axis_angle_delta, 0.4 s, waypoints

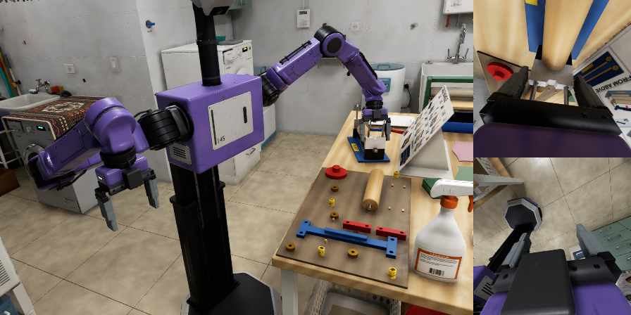R 259 -460 270, 0 0 -100, 0 -100 0, 94. L 377 590 107, 24 -34 -91, 82 58 0, 90. Base. Camera 864 -729 661, -64 64 -42, 73 68 -9

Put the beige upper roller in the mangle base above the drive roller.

right position: 0.0 0.0 0.0
left position: 0.1 -0.4 7.8; rotation: 0.71 0.60 -0.38 1.3
base: 0.0 0.0 0.0
